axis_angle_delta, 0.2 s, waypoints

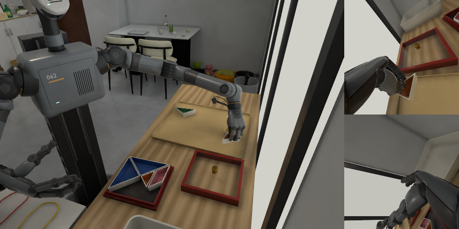R 552 -194 372, 4 98 17, 92 3 -39, 96, tips 17 -13 122, 29 106 123, 6 107 125, -18 107 121. L 596 509 93, 0 -2 -100, -83 56 -1, 0, tips 16 -40 123, 24 -53 124, 6 -53 123, -13 -41 58. Base. Camera 1044 -255 766, -64 56 -54, 67 74 -2

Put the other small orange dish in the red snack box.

right position: -0.1 -0.1 0.0; rotation: 0.19 -0.93 -0.33 0.1; thumb: 0.0 0.0 0.0
left position: -0.8 -3.0 1.9; rotation: -0.04 0.01 -1.00 1.5; thumb: 0.6 -3.5 -2.0; index: -0.2 2.0 -1.0; middle: 0.0 1.6 -1.0; ring: 0.0 -0.1 -0.1
base: 0.0 0.0 0.0
